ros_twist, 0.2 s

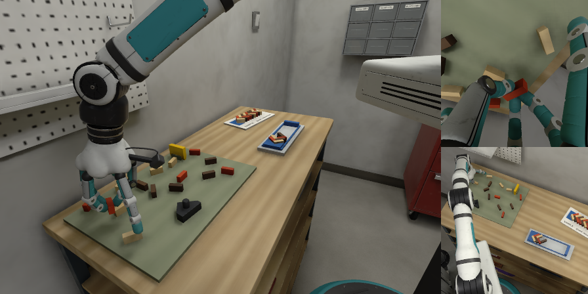R 172 747 887, 2 19 -98, -36 92 17, 11, tips 0 -13 146, 100 -32 139, 8 11 146, -7 11 146, -100 -33 138. Base. Camera -266 585 1207, 88 -16 -45, -20 -98 -3

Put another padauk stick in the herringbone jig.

twist: {linear: {x: 0.120, y: -0.207, z: 0.068}, angular: {x: -0.05, y: -0.01, z: 0.45}}
gripper: {position: 0.000}
thumb: {thumb_x: 0.000, thumb_y: 0.000, thumb_z: 0.000}
index: {index_x: -0.018, index_y: 0.004, index_z: 0.009}
middle: {middle_x: 0.000, middle_y: 0.000, middle_z: 0.000}
ring: {ring_x: -0.005, ring_y: -0.001, ring_z: -0.001}
little: {little_x: 0.010, little_y: 0.001, little_z: 0.009}
cmd_vel: {linear: {x: 0.000, y: 0.000}, angular: {z: 0.00}}
